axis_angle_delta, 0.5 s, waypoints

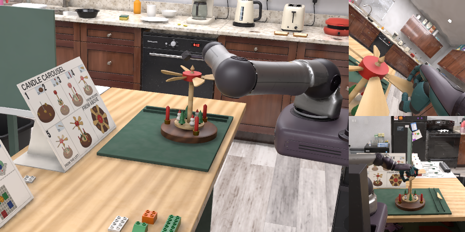R 407 -219 238, 0 -49 -87, 9 -87 48, 21, tips 16 22 107, 17 71 108, 7 45 63, -10 43 56, -22 42 51. Base. Camera -16 1450 689, 31 -89 -33, -94 -35 4

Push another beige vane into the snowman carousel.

position: 0.9 0.1 -0.1; gripper: 0.6; thumb: 0.0 1.1 -0.4; index: 0.2 -1.2 -0.5; middle: 0.0 0.0 0.0; ring: 0.0 0.0 0.0; little: 0.1 -0.1 0.1
